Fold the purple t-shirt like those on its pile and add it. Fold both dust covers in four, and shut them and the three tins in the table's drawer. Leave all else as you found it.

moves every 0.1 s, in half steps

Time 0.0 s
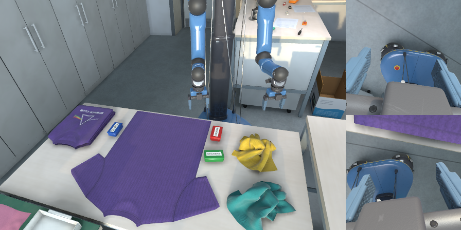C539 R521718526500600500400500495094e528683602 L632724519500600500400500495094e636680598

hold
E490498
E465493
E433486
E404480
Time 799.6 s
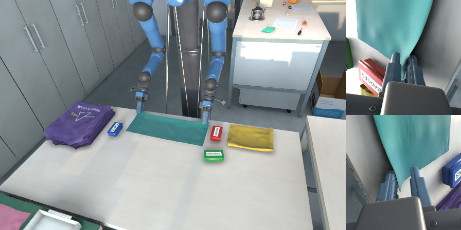C539 R427727534478577440474436428023e462669645 L527727497478576439526564572017e564669607

R497492491 L497492491
R497492491500500500511 L497492491500500500514
R497492491 L497492491
R497490491 L497490491
R497490491 L497490491
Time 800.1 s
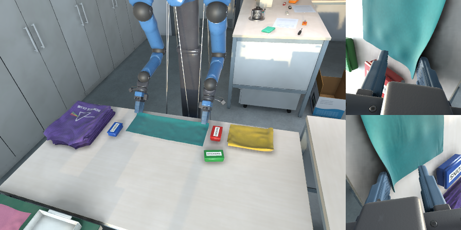C539 R426725531478577440474436428045e461670643 L526725494478576439526565572045e564671605

R497492491 L497492492
hold
L499498498
hold
hold
hold
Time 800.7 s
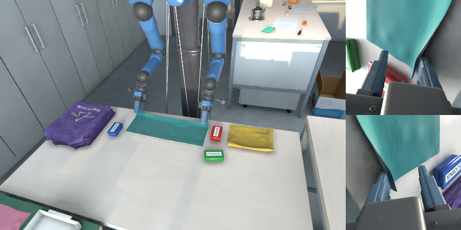C539 R425724530478577440474436428045e461671642 L526724493478576439526565572045e563671604

hold
R503498514502500499500 L507500513502500499500
R505496526 L511498526
R509494531502502499500 L511494532504502499500
R511492532504502499500 L511492532503502497500
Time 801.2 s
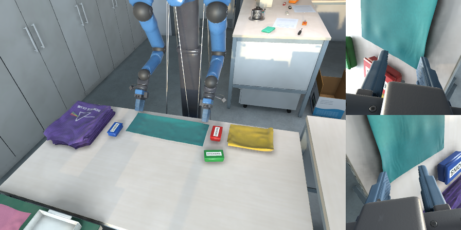C539 R427723535478578441473437427045e462668645 L528723498478578441527563573045e564669608

R512490523506500498500 L509490525505500496500
R513488512509500497503 L501486515509500497503
R515480501513500495500 L491478505513500495500
R518470490517500494504 L483470500517500494500
R519464481521500493500 L474466499521500493500
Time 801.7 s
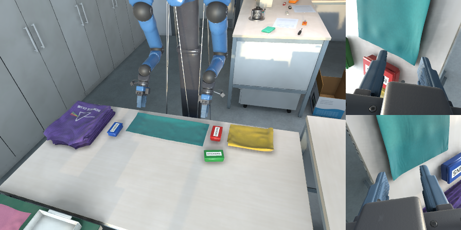C539 R431717537481585451470448420049e458669645 L526717501482585451530552580048e566670606

R519464476521500493500 L468466499521500493500
R516474473521500493500 L462474494521500493500
R514486467518500491503 L461484491519500493503
R512492457516500492500 L457492481517500494500
R510494452515500495500 L455494474517500494500
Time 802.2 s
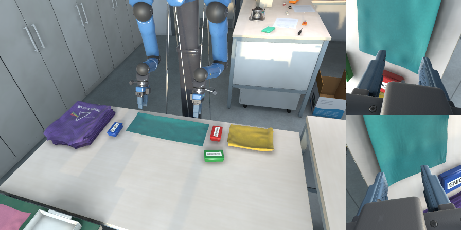C539 R435712527488593467467464413052e452678626 L515712498488594467532535588051e563678586

R510496445515500495500 L452496466515500495500
R510498444515500495500 L451498462513500495500
R508498444513500495500 L452498462511500496500
R506498445509500497503 L457498462511500496503
R503498450508500497500 L463498467509500497500
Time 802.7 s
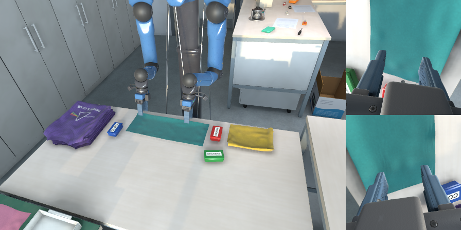C539 R437711512491597478466476409052e449682601 L502711488493597478533523591051e550682564

R502498459508498497500 L467498472508502497500
R503498478 L479498484
R502498493501500497500
hold
hold
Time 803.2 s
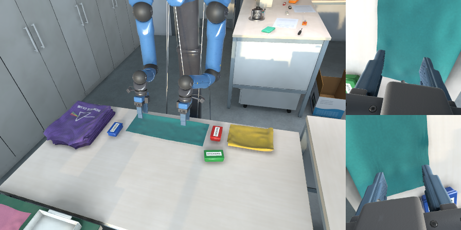C539 R438711507493598481466480408055e448681593 L499711485493598481534520592054e546681558

hold
hold
hold
hold
R501500502
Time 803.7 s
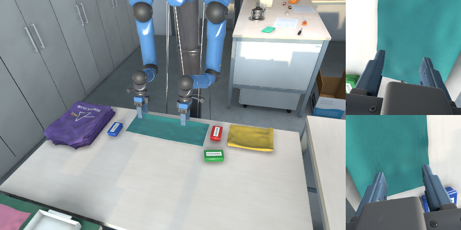C539 R438711507493598481466480408055e448681593 L499711485493598481534521592054e546681558

L503500501
hold
hold
hold
B500502497
B498507490
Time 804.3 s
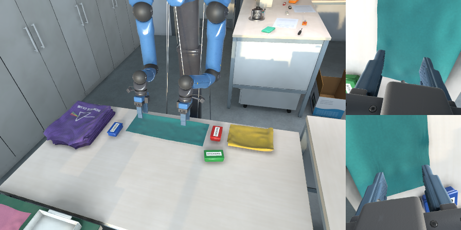C539 R438711508493598481465480408055e448681593 L499711485493598481535521591054e546681558

L501500502 B496514479
B494521468
B493528458
B492535449
B491540441
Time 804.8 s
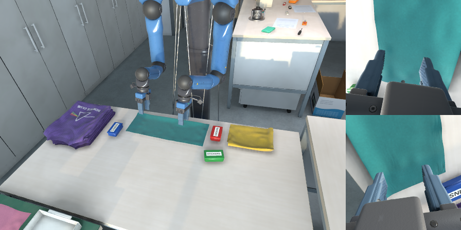C539 R439711518490598482452480415055e461681600 L496711486490598482549521585054e553681551

B490544435
B490547430
B490549427
B489550425
B489550425
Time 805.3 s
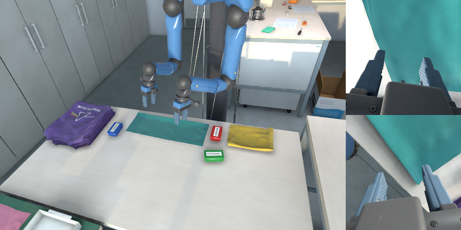C539 R446711534486598486430480431055e489681607 L492711488486598485570521568054e565681535

B490549426
B490547429
B490544434
B491540440
B492534448
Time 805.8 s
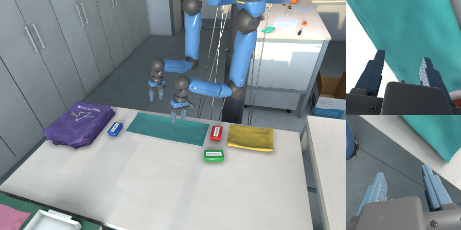C539 R456711546482598490415480452055e517681606 L488711490482598490585521548054e571681517

B493528457
B494522467
B496515477
B498508488
hold
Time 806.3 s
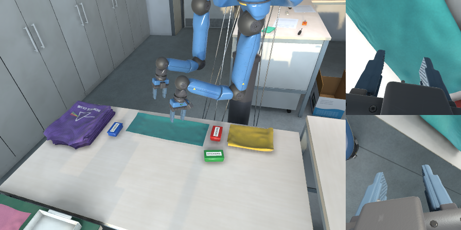C539 R460711550481598492411480460055e528681603 L487711491481598491589521540054e572681509

hold
hold
hold
hold
hold
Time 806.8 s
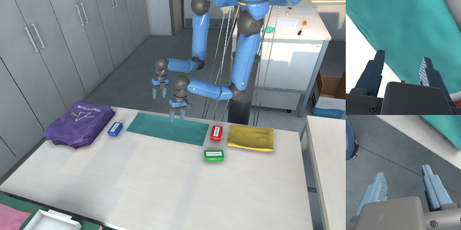C539 R460711550482598492411480460055e528681603 L487711491481598491589521540054e572681509

R504504491501506498500 L495504496501506498500
R506512483501510498500 L488508492502510496500
R507516477501514498500 L483510490502514496500
R510516474500516496500 L479512488500516496500
R512516470500518496500 L479514488500518496500
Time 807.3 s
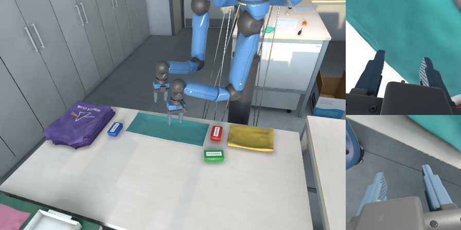C539 R462715545484598494406483471055e527681601 L483714489484599494594517529054e568681508

R514518469502520496500 L477514487502520496500
R515518467503522495500 L477516487503522495500
R517518464501524494500 L475514486503522495500
R518518462501524494500 L475514486501524494500
R519516460501524494500 L475516488501524494500
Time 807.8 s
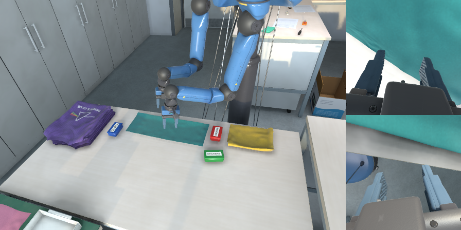C539 R466720535488599499401488492055e524680596 L476719485489599499599511507054e559679505

R521514459499526493500 L474514490501524494500
R524510458499526493500 L474512490501526494500
R528508454499526493500 L474512490501526494500
R530508450499526493500 L471512491499526493500
R528508454499524493500 L473510492498526495500
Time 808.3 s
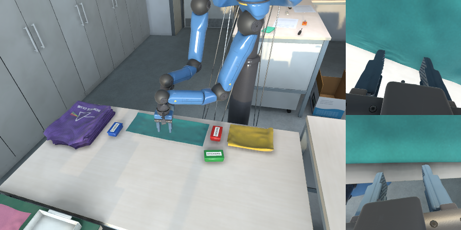C539 R474723522494600501402494517055e520679588 L468722482496600501598504483054e548676502

R526506459497524492500 L477508493498524495500
R521506470497524492500 L483510494498522495500
R515510483499520493500 L488512497500520496500
R507512490499512497500 L496514498501514498500
R502512496498506499500 L500514500
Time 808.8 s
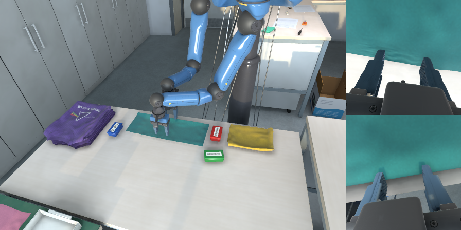C539 R478726516500600501406499534055e519677583 L465726481500600501594500466054e542674500

R500514500 L502514501
R501516503 L500516500
R502516501 L500514500
R500512500 L500510500
R500506500 L500508500
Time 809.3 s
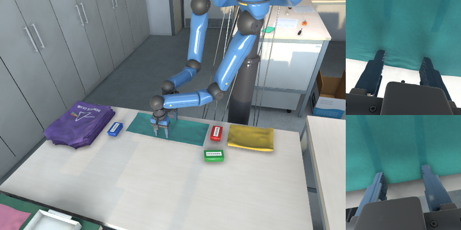C539 R478730516500600500406500535055e519677584 L465730481500600501594500466054e543674501

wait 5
L499498502
hold
hold
hold
R500502500 L500502500
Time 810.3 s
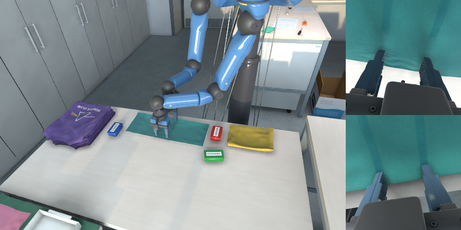C539 R478730516500600500406500535055e519677584 L465730481500600501594501466054e542674501

R500506500 L500504500
R500510500 L500508500
R500510500 L502508501
R500510500 L502508501
R500510500 L500508500
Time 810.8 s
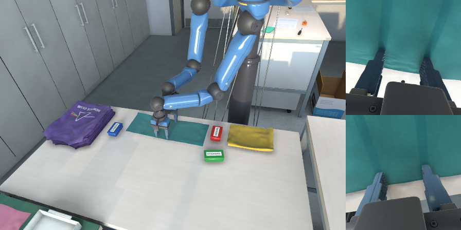C539 R478732516500600500406500535055e519677584 L465732481500600501594501466055e543674501

R500512500 L500510500
hold
hold
R500510500
hold
hold
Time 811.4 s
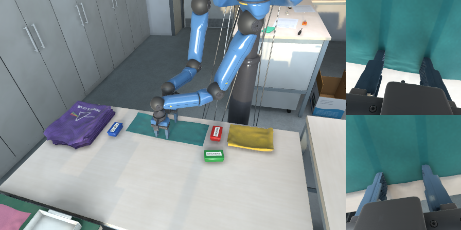C539 R478732516500600500406500535055e519677584 L465732481500600500594500466055e542673501

R500510500503500499494 L500508500500500500494
hold
L500510500
R500510500500500500500
hold
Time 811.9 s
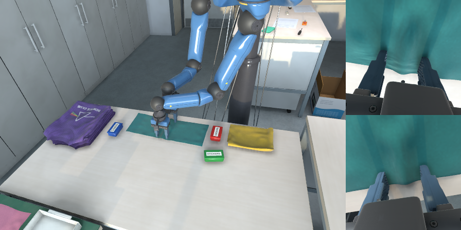C539 R478732516500600500406500535049e519677584 L465732481499600500594501466049e542674501

hold
R499512502503500499494 L500510500501500498494
hold
hold
R499510502
R499510502500500500494 L502510501502500501494
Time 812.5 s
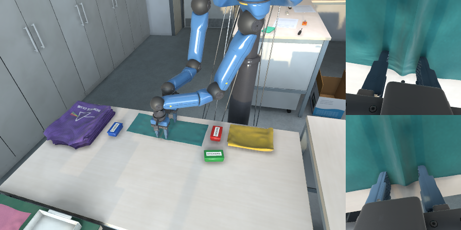C539 R478732516500600500406500535043e519677584 L465732481500600500594500466043e542673501

hold
R501512503 L500510500501500498500
R501512503503500499500
R499512502503500499493 L500508500501500498494
L500510500
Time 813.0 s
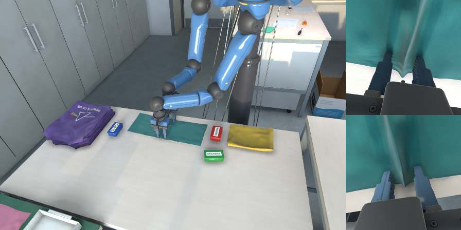C539 R478732516500600499406500535032e519677584 L465732481500600500594500466032e542673501

hold
hold
R499510502503500499495 L501510498500500500494
hold
L500512500
R501512503
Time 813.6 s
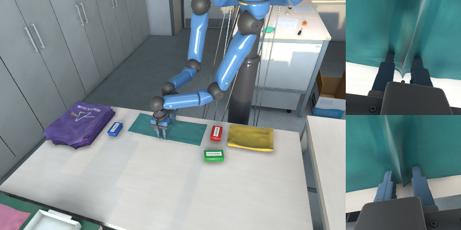C539 R478732516500600500406500535027e519677584 L465732481499600500594500466027e542674501

R499512502500500500493 L503510499501500498493
hold
R498512504503500499500 L500512500
hold
R499510502503500499495 L500510500502500501494
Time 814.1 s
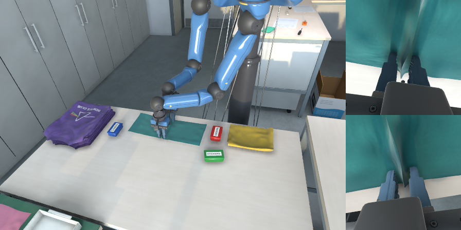C539 R478732516500600499406500534020e519677584 L465732481500600500594500466021e542673501

R499512502
L501512498501500498500
hold
R499510502503500499493 L500510500501500498494
hold
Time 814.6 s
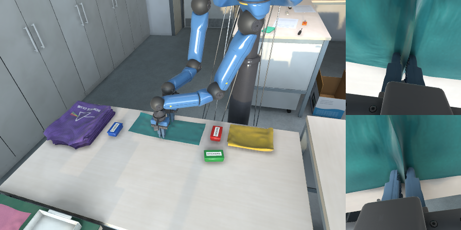C539 R478732516500600500406500534010e519677584 L465732481500600500594500466010e542673501

R499512502
hold
R498512504500500500495 L500510500500500500495
R498512504500500500495 L500510500500500500495
hold
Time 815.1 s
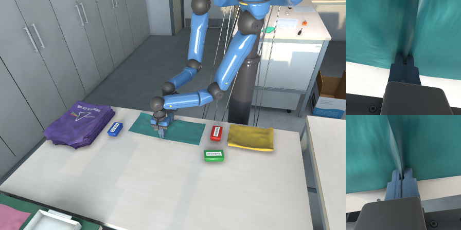C539 R478732516499600499406500534005e519678584 L465732481499600500594501466003e542674501

hold
L500512500
R501512503503500499490
hold
L501510498
hold
hold
L500512500
hold
hold
L500510500
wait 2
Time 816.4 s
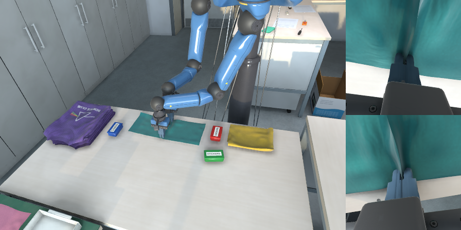C539 R478732516499600499406499534004e519678584 L465732481499600500594501466003e542674501

hold
L500512500
hold
hold
L501510498
hold
L500512500
hold
hold
L500510500
hold
hold
L500512500
hold
hold
L501510498
hold
L500512500
hold
hold
L500510500
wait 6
L500512500
hold
hold
L500510500
hold
hold
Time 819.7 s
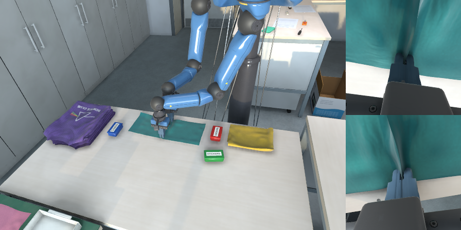C539 R478732516499600499406499534004e519678584 L465732481499600500594500466003e542674501

hold
hold
hold
L500512500
hold
L500510500
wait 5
L500512500
hold
hold
hold
R499506502 L500506500
R499500502 L500498500
R499490502 L500490500
R502480501 L500482500
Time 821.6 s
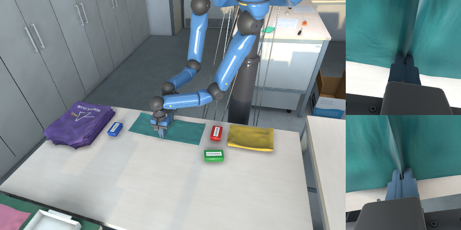C539 R477731516500600500406500534004e519678584 L465731481500600500594500466003e543674501

R502474501 L502474501
R502474501 L502472501
R500478500 L503478499
R500484500 L500484500
R500492500 L498492499
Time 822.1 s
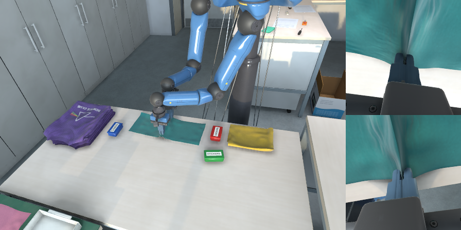C539 R478725516500600500406500534004e519677584 L465725481500600500594500466003e542674501

hold
hold
hold
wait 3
R499502502
hold
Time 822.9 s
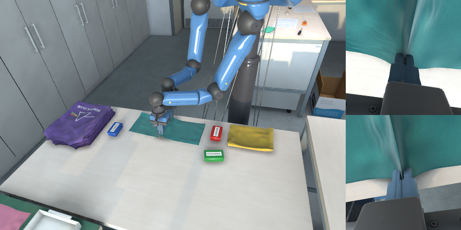C539 R478725516500600500406500534004e519677584 L465724481500600500594500466003e542673501

R500500500
hold
L502500501500500500509
hold
L500498500500502500526
hold
L499498502500500500540
L499498502501500498534
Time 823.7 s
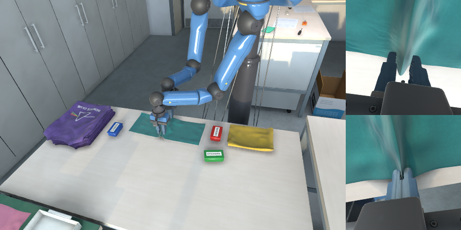C539 R478725516500600500406500534004e519677584 L465724482500600500594500465030e542673501

L499498502501500498530
L499500502
L501504503
L502508501
L502514501
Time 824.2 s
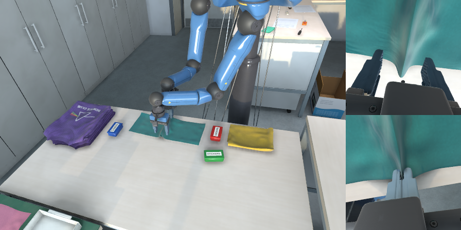C539 R478725516500600500406500534004e519677584 L465725482501600501594500465060e542673501

L499518502
L499520502
L499518502
L502516501
L502508501
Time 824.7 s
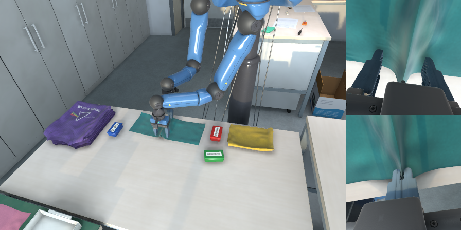C539 R478725516500600500406500534004e519677584 L465730482501600501594499465060e542673501

hold
hold
L500502500
L500506500
L500506500
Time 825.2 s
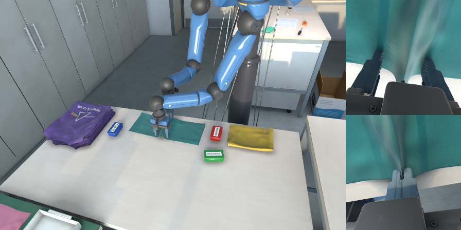C539 R478725516500600500406500534004e519677584 L465731482501600501594500465060e542673501

L500506500
L500508500
L500508500
L502508501
hold
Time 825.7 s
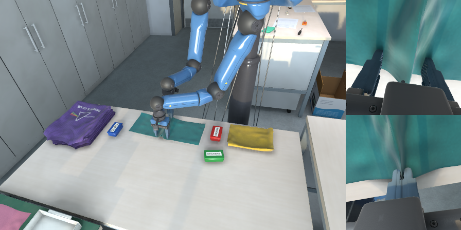C539 R478725516500600500406500534004e519677584 L465732482500600500594500465060e542673501

hold
hold
L500508500500500500490
L500508500500500500490
L502508501500500500490
hold
